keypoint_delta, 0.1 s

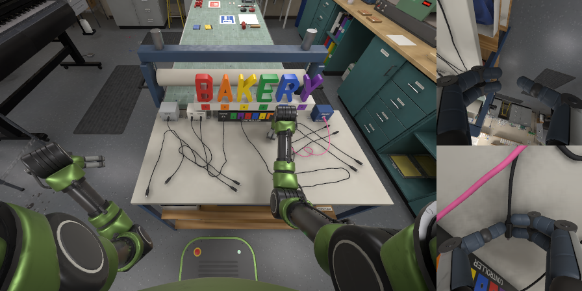R 283 701 557, -6 100 2, -36 0 -93, 6, tips 0 -13 128, 12 11 129, -12 10 131. L -488 586 318, 12 87 48, -98 19 -10, 21, tips 0 20 130, 12 -18 131, -12 -18 131. Base. Head 0 55. Camera 702, 0 82 57, 100 0 0

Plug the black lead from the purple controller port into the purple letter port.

R500498501498500494502500505t500503499i500499499m500497498 L500500500504499500496501499t500500500i500500500m500499500 B500500500
